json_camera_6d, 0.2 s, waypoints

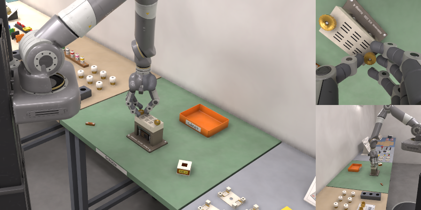R -66 16 1877, -4 85 52, -99 -9 6, 24, tips 0 -21 175, 30 11 175, 0 26 179, -30 10 175. Base. Camera 1123, 4 -85 -52
{"arm": {"position": [-0.066, 0.016, 1.877], "rotation": [-0.102, 0.511, -0.853, -0.994, -0.090, 0.064], "gripper": 0.024, "thumb": [0.000, -0.021, 0.175], "index": [0.030, 0.011, 0.175], "middle": [0.000, 0.026, 0.179], "ring": [-0.030, 0.010, 0.175]}, "base": [0.000, 0.000, 0.000]}

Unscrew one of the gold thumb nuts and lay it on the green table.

{"arm": {"position": [-0.067, 0.015, 1.877], "rotation": [-0.534, 0.417, -0.735, -0.844, -0.310, 0.438], "gripper": 0.035, "thumb": [0.000, -0.029, 0.175], "index": [0.030, 0.022, 0.177], "middle": [0.000, 0.031, 0.179], "ring": [-0.030, 0.023, 0.177]}, "base": [0.000, 0.000, 0.000]}
